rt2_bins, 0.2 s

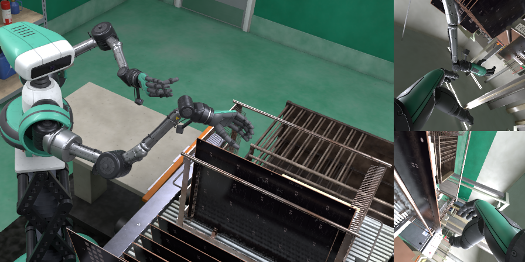R 626 -518 522, 57 -71 -41, 74 66 -14, 59, tips 15 10 125, 21 84 126, 4 84 125, -12 84 122, -27 86 109. L 452 -237 563, 89 -35 30, 40 91 -13, 96, tips 15 12 123, 21 -106 124, 4 -106 125, -13 -107 122, -28 -104 102. Camera 43 -1737 1606, 26 74 -62, 96 -25 10

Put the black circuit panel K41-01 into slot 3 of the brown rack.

0 128 127 127 128 128 128 99 128 128 128 128 128 128 128 128 128 128 128 128 128 128 128 128 128 128 128 128 128 0 128 128 128 128 128 128 128 128 128 128 128 128 128 128 128
